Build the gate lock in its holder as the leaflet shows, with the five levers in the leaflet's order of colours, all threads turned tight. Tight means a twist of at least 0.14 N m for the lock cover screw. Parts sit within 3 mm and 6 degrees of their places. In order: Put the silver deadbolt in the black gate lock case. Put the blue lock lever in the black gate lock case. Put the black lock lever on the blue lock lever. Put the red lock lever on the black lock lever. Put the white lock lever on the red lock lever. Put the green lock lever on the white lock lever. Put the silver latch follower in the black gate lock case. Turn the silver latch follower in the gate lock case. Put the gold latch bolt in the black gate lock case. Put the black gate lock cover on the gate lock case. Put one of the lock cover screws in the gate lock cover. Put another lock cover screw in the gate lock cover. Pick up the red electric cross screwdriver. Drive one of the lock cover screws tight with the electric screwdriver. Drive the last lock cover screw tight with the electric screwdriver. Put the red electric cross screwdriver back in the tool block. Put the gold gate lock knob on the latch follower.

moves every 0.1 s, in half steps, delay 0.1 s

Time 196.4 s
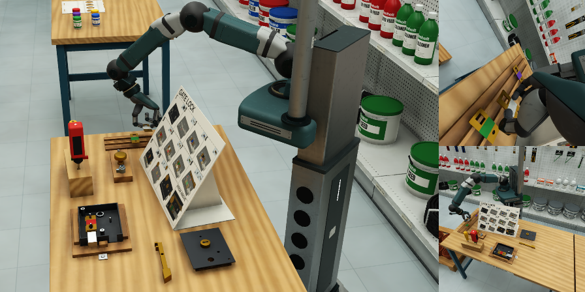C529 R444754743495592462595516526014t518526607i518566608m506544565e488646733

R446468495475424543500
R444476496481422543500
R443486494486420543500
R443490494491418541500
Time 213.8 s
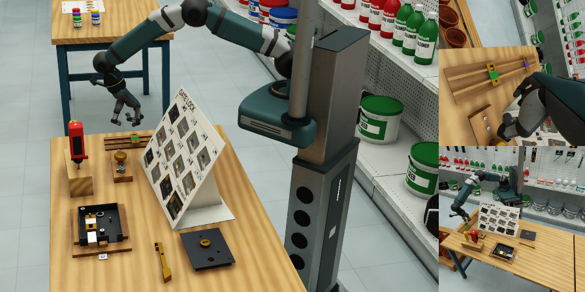C529 R430743724493591459585527545026t516519607i516575608m506544574e488640721

R515514565517544469500
R510510539511528480500
R505504517505512491500
hold
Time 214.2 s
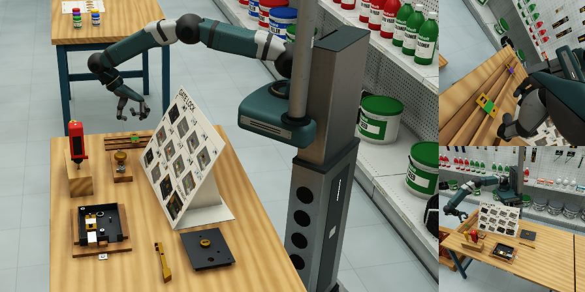C529 R434746740503596472599502515026t516519607i516575608m506544574e484657729

R501500497500500500500
hold
R499502498i500499499
R500514500t500502499i500497499m500500499
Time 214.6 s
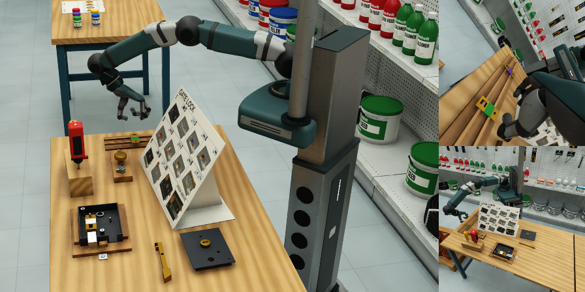C529 R434746740503596472599501514026t516519607i516575608m506544574e484657730

R500530500t500501500i500498500m500500501
R500550500t500501500i500498500m500500499
R500564500501502497500t500499500i500500501m500500501
R500562500t501500500
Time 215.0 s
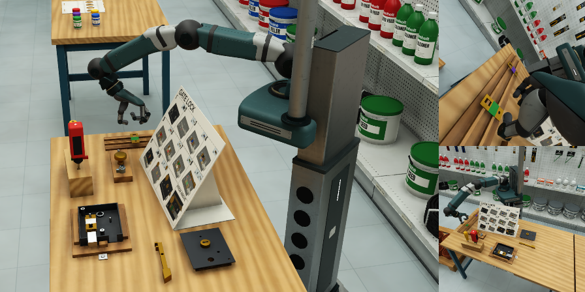C529 R434752740503596472599500514023t516520607i516573608m506544574e483662730

R500550500i500501500
R502536499
R503526501
R500514500t499500500
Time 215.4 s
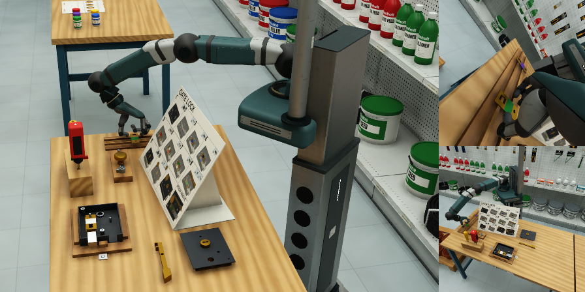C529 R434763740505596473599499513024t517520607i516574608m506544575e482673730

hold
hold
hold
Rt501505500i501495500
hold
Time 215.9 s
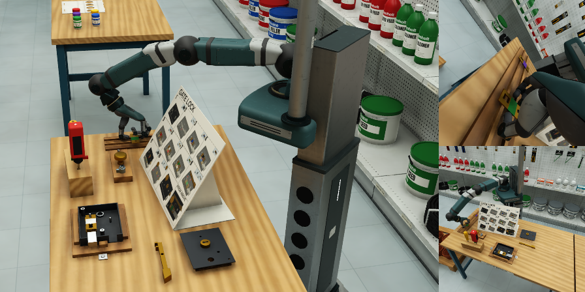C529 R434765740504596473599499513024t516520607i516574608m506544575e482674730

Ri501495500
Rt500503500i500495500
Ri500495500
Rt499497500i500495500
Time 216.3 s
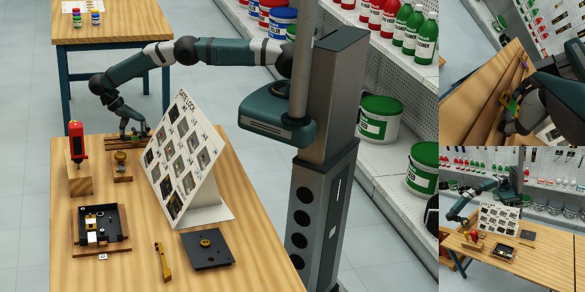C529 R434765740504596473599499513016t517525607i517568608m506544575e482674730

Rt500498500i500499500
Rt500501499i500499499m500500498
Rt501503499i501498499m500500497
Rt501504499i501497499
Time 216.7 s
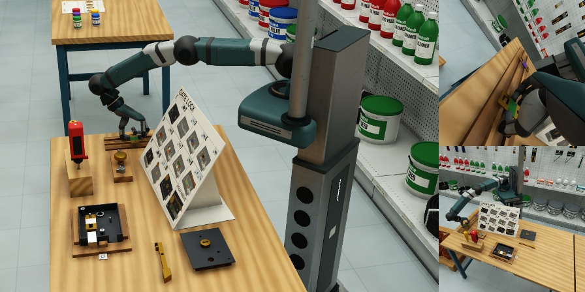C529 R434765740504596473599499513015t517524607i517565608m506544574e482674730

Ri501496499m500500497
Rt500503499m500500497
Ri500495498m500500497
Rm500500497
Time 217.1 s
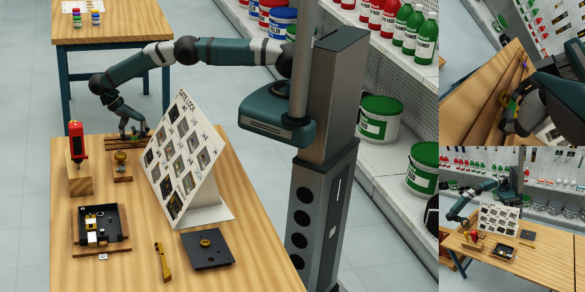C529 R434765740504596473599499513013t518526606i518565608m506544570e482674730

Rm500500497
R501498502
R501496502m500500497
R500492500
